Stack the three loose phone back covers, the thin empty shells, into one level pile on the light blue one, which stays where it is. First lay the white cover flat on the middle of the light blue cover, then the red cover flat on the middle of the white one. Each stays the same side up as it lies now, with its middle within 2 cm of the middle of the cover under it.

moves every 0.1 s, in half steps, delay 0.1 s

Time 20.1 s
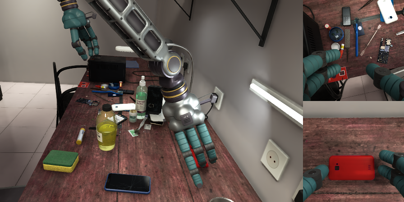C526 R554624410543590504510500400115t500427732i537570734m500570734r463664707e433475375 L422578547534594495488500401058t500544732i537458735m500458735r463337708e362401499

R494508500e500522494
R496508500e500524494
R500504498500500498500e502524490
R496508498e504530492
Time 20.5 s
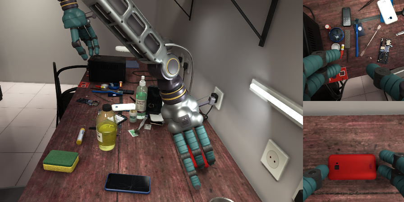C526 R554626410544590504510500400115t500427732i537570734m500570734r463664707e434477374 L422577547534594495488500401058t500544732i537458735m500458735r463337708e363401499

R496510498e504530492
R500504498e504528492
R498496498e500516500 L500496498e510504502
Le510512498
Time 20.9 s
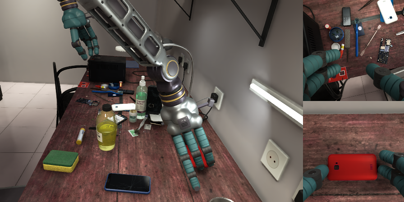C526 R554627410544590504509499400115t500427732i537570734m500570734r463664707e434479374 L421577547534594495488500401058t500544732i537458735m500458735r463337708e362401499

R496496498
hold
hold
hold
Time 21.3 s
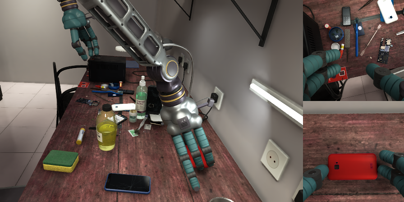C526 R553627410544590504510500400115t500427732i537570734m500570734r463664707e434478374 L422578547534594495488500401058t500544732i537458735m500458735r463337708e362402498

Rt500506500i500494500m500494500
Rt500511500i500489500m500489500
Rt500512500i500488500m500488500
Rt500512500i500489500m500488500
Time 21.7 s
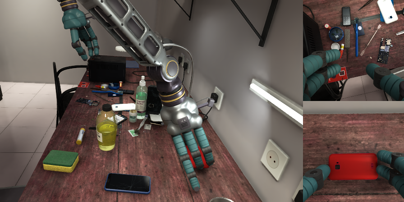C526 R553627410544590504510500400103t500433732i537561734m500565734r463664707e434478374 L422578547534594495488500401058t500544732i537458735m500458735r463337708e362402498

R498498498t500510500i500495500
Rt500505500i500496500m500495500
Rt500505500m500501500
Rt500502500m500499500r500499501
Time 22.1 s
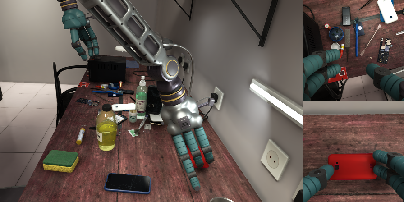C526 R553627410544590504510500400092t500439732i537555735m500559735r463664707e434478374 L421578547534594495488500401058t500544732i537458735m500458735r463337708e362402498

R496498498t500505499i500496499m500496499r500493506
Rt500509498i500493499m500491499r500490508
Rt500510498i500493499m500490499r500490508
Rt500509499r500490508
Rr500490507
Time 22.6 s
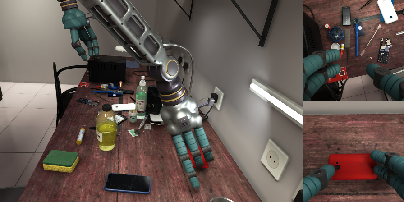C526 R553627410544590504510500400090t500442731i537549734m500560734r463655714e434478374 L421578547534594495488500401058t500544732i537458735m500458735r463337708e362402498

Rt500508499m500491499r500489507
Rt500507499i500501500r500489507
R498490498t500506499m500492499r500489507
R498480496i500502500r500489506
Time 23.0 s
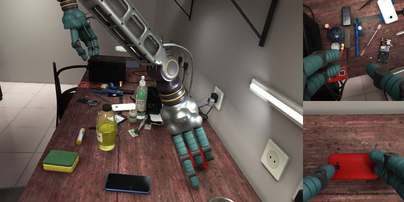C526 R553627410544590504510500400090t500442732i537547733m500561734r463641724e434478374 L421578547534594495488500401058t500544732i537458735m500458735r463337708e362402498

R496464500m500493500r500489506e502486488
R486448506500504500500r500492504e500468494
R470434518500506500500m500492499r500492503e492442514
R447428531500506502500e479420536
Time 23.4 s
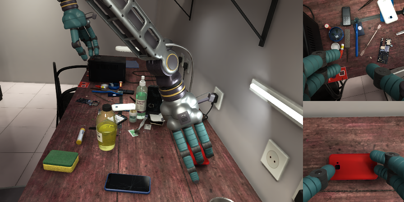C526 R552619411545589503508500400090t500442731i537549733m500561735r463629730e433467374 L422578547534594495488500401058t500544732i537458735m500458735r463337708e362402498

R431426539498508502500r500497501e469412555
R421426545496510502500 L498496498
R415430549496510502500
R415434551494508504500
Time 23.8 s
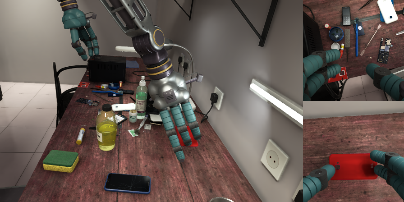C526 R538605419545589501502500400090t500442731i537549733m500561735r463625732e424445387 L421578547534594495488499401058t500544732i537458735m500458735r463337708e362402498

R413438551494508504500
R413440553494508504500
R411440553496508504500e451448545
R411442555496508504500e451452541
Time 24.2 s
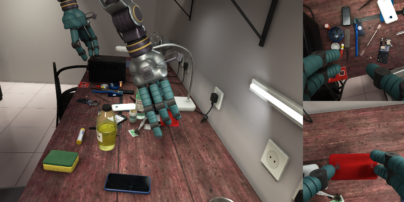C526 R520592429545589497497498400090t500442731i537549733m500561735r463625732e411429399 L421578547534594495488499401058t500544732i537458735m500458735r463337708e362402498

R413444557496508504500
R413446559494508502500
R411450561494508502500
R407456562494510502500
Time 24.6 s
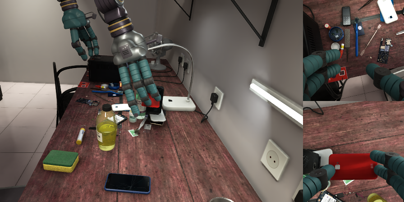C526 R502581441544589493491497400090t500442731i537549733m500561735r463625732e397418409 L421578547534594495488499401058t500544732i537458735m500458735r463337708e362402498

R407468564496510502500e441484551
R407486566498508502500e441496559
R409510567498508500500e447514565
R417532569500508498500e463530561
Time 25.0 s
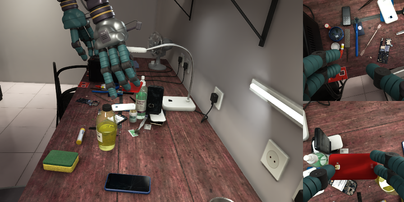C526 R484576454544589489485495401090t500442731i537549733m500561735r463625732e383415420 L421578547534594495488499401058t500544732i537458735m500458735r463337708e362402498

R427556567500508496500e471550566
R439570565502508496500e471564572
R449576567504506496500e473576574
R457580567504506496500e477584568
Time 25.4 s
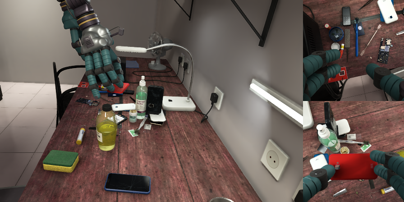C526 R470588468545588487478496402090t500442731i537549733m500561735r463625732e376426435 L421578547534594496488500401058t500544732i537458735m500458735r463337708e362402498

R471582568504506498500e491594558
R485584570504506498500e517600538
R507580570504506500500e538606521
R531574567504506502500
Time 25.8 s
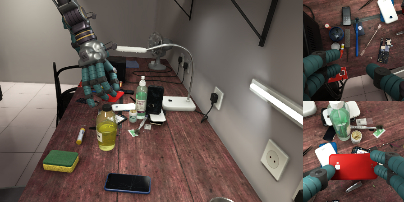C526 R465606483546588484472497404090t500442731i537549733m500561735r463625732e377446444 L421578547534594496488500401058t500544732i537458735m500458735r463337708e362401498

R547560561506506504500
R551542553506504504500e564604479
R545526541506502504500e554588475
R538514527506500502500
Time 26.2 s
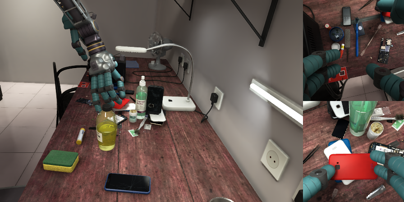C526 R473619496541589481467495406090t500442731i537549733m500561735r463624732e389469442 L421578547534594496488500401058t500544732i537458735m500458735r463337708e362401498

R524508514
R512498506506498498500
hold
hold
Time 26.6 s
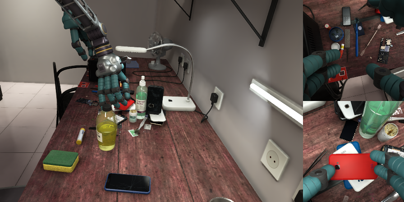C526 R477621499540590482466496406090t500442731i537549733m500561735r463624732e391474441 L421578547534594496488500401058t500544732i537458735m500458735r463337708e362402498

hold
hold
hold
hold
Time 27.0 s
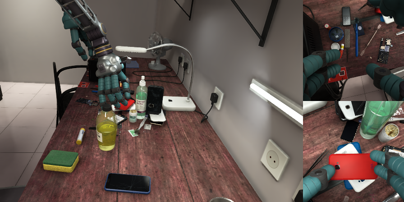C526 R477621499541590484467498406090t500442731i537549733m500561735r463624732e391473441 L422578547534594495488500401058t500544732i537458735m500458735r463337708e362402498

R500496500
hold
R498496498
hold
hold
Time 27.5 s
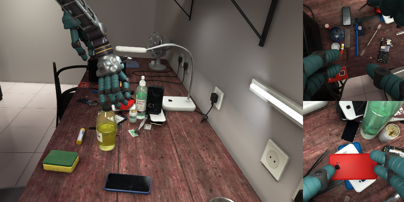C526 R477621499541590483467498406090t500442731i537549733m500561735r463624732e391473441 L421578547534594495488500401058t500544732i537458735m500458735r463337708e362402498

R496498496
R496502494
R494504494
R494502494
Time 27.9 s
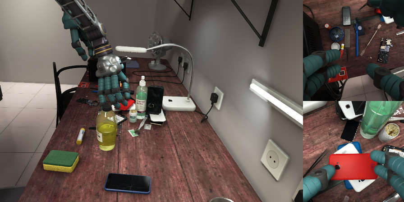C526 R477622499541590484467498406090t500442731i537549733m500561735r463624732e391473441 L421578547534594495488500401058t500544732i537458735m500458735r463337708e362402498

R494502496
R496504496
R498506496
R500506496
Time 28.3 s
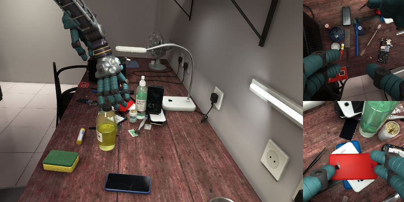C526 R476623498541590483467498406090t500442731i537549733m500561735r463624732e391474441 L421578547534594495488500401058t500544732i537458735m500458735r463337708e362402498

R498494498
hold
hold
hold
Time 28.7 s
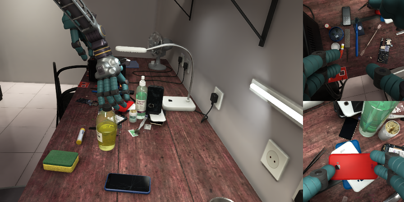C526 R476623498541590484467498406090t500442731i537549733m500561735r463624732e391474441 L421578547534594495488500401058t500544732i537458735m500458735r463337708e362402498

hold
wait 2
R500494498t500501500i500504501m500495500r500509496
R500492498t500493500i500513501m500502500r500526486
Rt500487501i500519501m500508500r500529483
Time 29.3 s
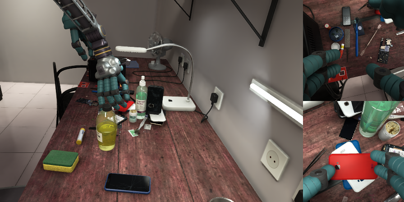C526 R476623498541590484467498406091t500441731i537554734m500561735r463635727e391474441 L421578547534594495488500401058t500544732i537458735m500458735r463337708e362402498

R498492496t500486500i500516500m500509500r500529479
R498492496i500509500
R498484498
R496480496t500498500
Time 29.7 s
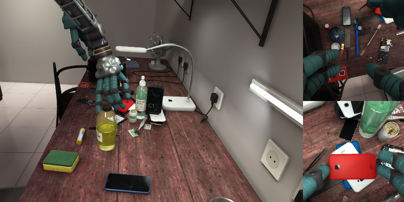C526 R476622498541590484467498406112t500428731i537569735m500569735r463663707e391472440 L421578547534594495488500401058t500544732i537458735m500458735r463337708e362402498

R480482486500500498500
R464486473502500498500
R445480463502500496500
R437468455502500498500e466426509
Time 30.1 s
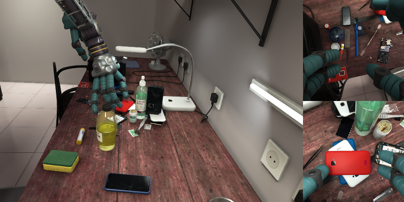C526 R470619494542589485467500406113t500428732i537569735m500569735r463664706e387461441 L421578547534594495488499401058t500544732i537458735m500458735r463337708e362402498

R435454453500500502500e472422500
R443444451498500508500e486424484
R447440453498502510500e496428474
R447442455498502510500
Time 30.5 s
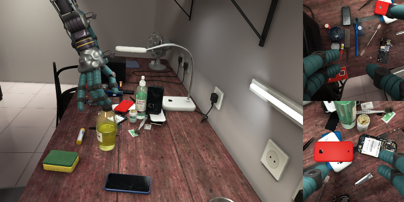C526 R458609484541591488468502405113t500428732i537569735m500569735r463664706e380441440 L421578547534594495488499401058t500544732i537458735m500458735r463337708e362402498

R451450461
R459460467498502506500
R468470475
R478478484
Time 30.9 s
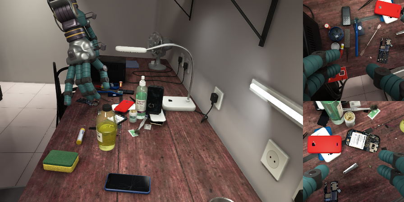C526 R449601478538592489468502405113t500428732i537569735m500569735r463664706e377429435 L421578547534594495488499401058t500544732i537458735m500458735r463337708e362402498

R488488492
R496494496498502502500
hold
hold
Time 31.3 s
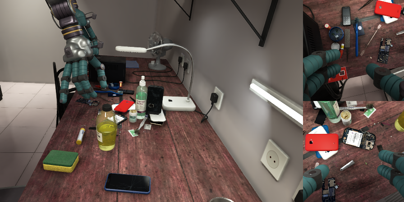C526 R448600477537592487467500405113t500428732i537569735m500569735r463664706e377428435 L421578547534594495488500401058t500544732i537458735m500458735r463337708e362402498

hold
R498496498
hold
hold
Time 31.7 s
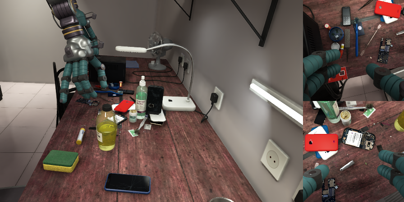C526 R448600477537592487467500406113t500428732i537569735m500569735r463664706e377428435 L421578547534594495488500401058t500544732i537458735m500458735r463337708e362402498

hold
hold
hold
hold
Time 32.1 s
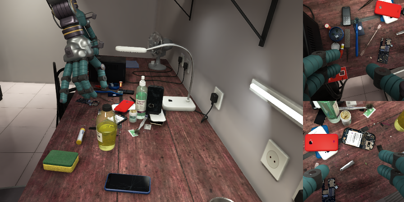C526 R448600477537592487467500406113t500428732i537569735m500569735r463664706e377428435 L421578547534594495488500401058t500544732i537458735m500458735r463337708e362402498

done
